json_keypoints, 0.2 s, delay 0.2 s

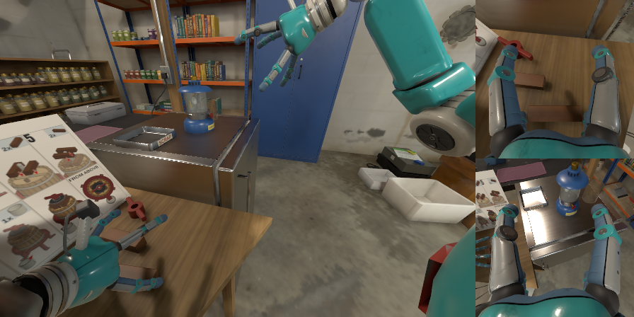R 484 -365 1106, 77 28 -57, -13 -80 -58, 126, tips 0 -72 123, 73 0 123, 0 89 114, -89 0 114. L 426 2 791, 59 -55 -59, -18 -80 57, 126, tips 0 73 123, 73 0 123, 0 -87 115, -88 0 114. Base. Head -36 30. Camera 149 -53 1098, 70 -51 -50, -59 -81 0
{"right": {"points": [391.3, -399.4, 1174.1, 493.8, -306.7, 1148.9, 474.6, -423.8, 1063.7], "thumb": [0.0, -72.3, 123.0], "index": [72.7, 0.0, 123.1], "middle": [0.0, 89.1, 113.8], "ring": [-88.7, 0.0, 113.9]}, "left": {"points": [355.6, 68.1, 861.8, 412.9, -56.8, 832.6, 439.1, 60.2, 749.1], "thumb": [0.0, 73.0, 122.7], "index": [73.1, 0.0, 122.8], "middle": [0.0, -87.0, 115.2], "ring": [-87.5, 0.0, 114.5]}, "base": [0.0, 0.0, 0.000], "head": [-0.629, 0.524]}

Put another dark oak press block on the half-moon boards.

{"right": {"points": [391.3, -399.4, 1174.1, 493.8, -306.7, 1148.9, 474.5, -423.8, 1063.6], "thumb": [0.0, -72.4, 123.0], "index": [72.4, 0.0, 123.0], "middle": [0.0, 89.2, 113.8], "ring": [-88.8, 0.0, 113.8]}, "left": {"points": [355.6, 68.1, 861.9, 413.2, -55.6, 832.0, 438.8, 59.0, 750.0], "thumb": [0.0, 73.0, 122.8], "index": [72.8, 0.0, 123.0], "middle": [0.0, -69.7, 123.3], "ring": [-67.6, 0.0, 123.5]}, "base": [-0.1, 0.0, 0.001], "head": [-0.627, 0.524]}
